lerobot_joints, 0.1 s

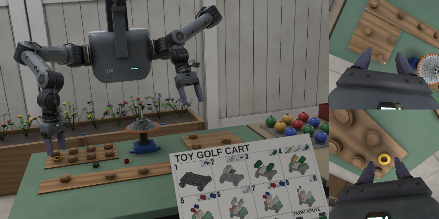R joints 107 38 -125 76 -69 18 -103, 576 -346 49, 0 0 -100, 77 -64 0, 56. L joints 128 38 -126 113 -66 -6 -5, 557 246 182, 47 12 -88, 26 -97 0, 68. Torso joints 341. Base. Camera 1991 -169 581, -94 19 -28, 21 97 -6
{"right_j1.pos": 106.5, "right_j2.pos": 38.5, "right_j3.pos": -125.3, "right_j4.pos": 76.5, "right_j5.pos": -68.7, "right_j6.pos": 18.0, "right_j7.pos": -102.6, "right_grip.pos": 60, "left_j1.pos": 128.3, "left_j2.pos": 38.3, "left_j3.pos": -126.1, "left_j4.pos": 112.8, "left_j5.pos": -66.2, "left_j6.pos": -5.8, "left_j7.pos": -5.2, "left_grip.pos": 73, "t1.pos": 341.0, "forward.pos": 0.0, "left.pos": 0.0, "turn_left.pos": 0.0}

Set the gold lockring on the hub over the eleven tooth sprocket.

{"right_j1.pos": 105.1, "right_j2.pos": 38.3, "right_j3.pos": -125.4, "right_j4.pos": 76.0, "right_j5.pos": -67.5, "right_j6.pos": 17.4, "right_j7.pos": -102.5, "right_grip.pos": 60, "left_j1.pos": 128.3, "left_j2.pos": 38.3, "left_j3.pos": -126.1, "left_j4.pos": 112.8, "left_j5.pos": -66.3, "left_j6.pos": -5.8, "left_j7.pos": -5.2, "left_grip.pos": 72, "t1.pos": 341.0, "forward.pos": 0.0, "left.pos": 0.0, "turn_left.pos": 0.0}
